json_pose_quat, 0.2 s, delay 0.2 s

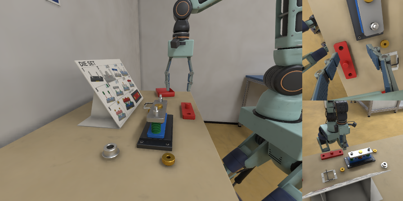R 407 -99 151, 0 -1 -100, 97 -23 0, 75. Base. Camera 565 467 272, -7 -95 -30, -100 7 -1
{"arm": {"position": [0.407, -0.099, 0.151], "rotation": [0.003, 0.785, 0.619, -0.002], "gripper": 0.075}, "base": [0.000, 0.000, 0.000]}

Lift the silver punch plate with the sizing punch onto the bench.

{"arm": {"position": [0.477, -0.029, 0.167], "rotation": [0.002, 0.785, 0.619, 0.000]}}
